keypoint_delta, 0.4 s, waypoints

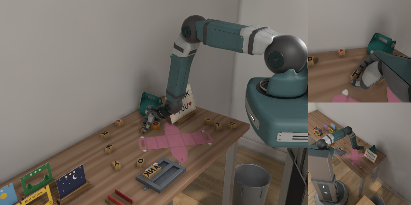R -73 785 1305, -53 84 -6, -11 0 99, 17, tips 15 24 124, 15 67 125, 6 44 69. Base. Camera 811, -1 45 89, 100 3 0

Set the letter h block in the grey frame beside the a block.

R487495504523512507522512478t500504499i500496499m500500499 B500500500
